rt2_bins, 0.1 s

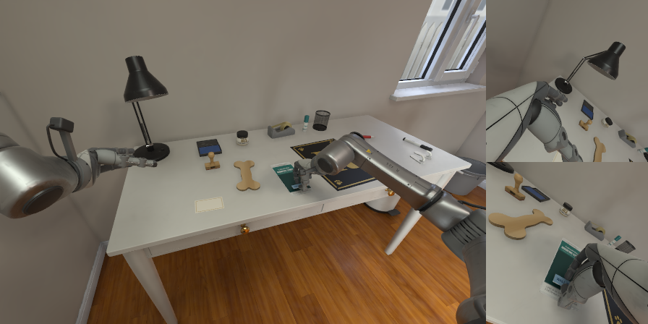R 643 -404 21, 5 0 -100, 99 -9 5, 2, tips 17 37 123, 19 64 124, 7 47 74, -11 44 65. L 621 97 259, 45 -80 -40, -79 -56 24, 104, tips 9 10 133, 25 -112 135, 6 -113 135, -11 -113 131. Camera 140 -27 540, 79 -24 -57, -29 -96 0

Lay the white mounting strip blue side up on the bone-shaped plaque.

0 132 133 132 128 128 116 255 128 128 128 128 128 128 128 128 128 128 128 128 128 128 128 128 128 128 0 128 128 128 128 128 128 128 128 128 128 128 128
